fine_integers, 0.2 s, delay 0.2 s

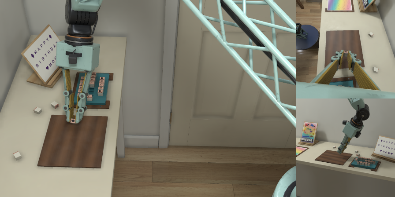R 658 -481 68, 9 48 -88, 98 -20 -1, 17. Base. Camera 406 424 1035, 1 -71 -70, -100 -2 1
65754,-48054,6831,-21410,-17504,-5461,1672,0,0,0

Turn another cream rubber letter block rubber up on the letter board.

65098,-51378,6448,-19393,-15692,-8382,909,-4,-2,-2
